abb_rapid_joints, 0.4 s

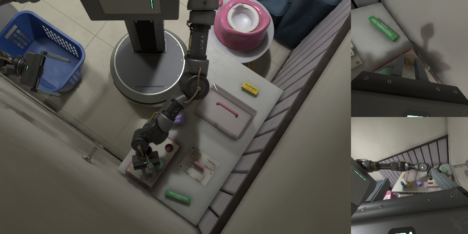R joints 23 76 -9 133 -28 28 -83, 412 -230 430, 26 96 -13, 94 -27 -18, 110. L joints 61 0 -75 50 -26 -58 -78, 752 44 56, 70 12 -70, 17 -99 0, 27. Torso joints 763. Base. Camera 730 144 1445, -17 1 -99, 1 100 1
T_ROB_R: MoveAbsJ [22.7,75.7,-8.6,133.5,-27.7,27.6,-83.2], vmax, fine, tool0;
T_ROB_R: g_MoveTo 110.0;
T_ROB_L: MoveAbsJ [60.7,0.1,-74.9,49.8,-25.8,-58.2,-78.3], vmax, fine, tool0;
T_ROB_L: g_MoveTo 26.8;
Set_torso [763.1];
Set_base [0.0,0.0,0.0];

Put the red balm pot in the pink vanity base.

T_ROB_R: MoveAbsJ [23.0,75.5,-8.8,133.3,-27.9,27.6,-83.2], vmax, fine, tool0;
T_ROB_L: MoveAbsJ [60.6,-0.3,-75.5,48.7,-25.1,-57.4,-78.5], vmax, fine, tool0;
T_ROB_L: g_MoveTo 0.0;
Set_base [-0.1,0.0,0.0];
